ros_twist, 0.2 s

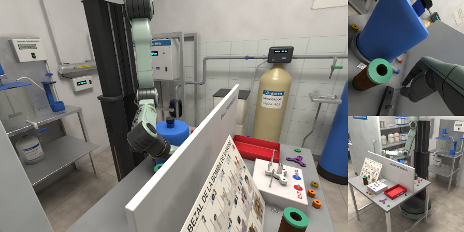R 398 -256 108, 27 -3 -96, 20 98 3, 0, tips 19 44 148, 22 66 150, 8 53 77, -14 51 68. Base. Camera 633 -714 576, -46 80 -38, 88 48 -5

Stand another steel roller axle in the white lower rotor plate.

twist: {linear: {x: -0.068, y: 0.027, z: 0.138}, angular: {x: 0.00, y: -0.58, z: -0.43}}
gripper: {position: 0.000}
thumb: {thumb_x: 0.000, thumb_y: 0.000, thumb_z: 0.000}
index: {index_x: 0.000, index_y: 0.000, index_z: 0.000}
middle: {middle_x: 0.000, middle_y: 0.000, middle_z: 0.000}
ring: {ring_x: 0.000, ring_y: 0.006, ring_z: -0.006}
cmd_vel: {linear: {x: 0.000, y: 0.000}, angular: {z: 0.00}}
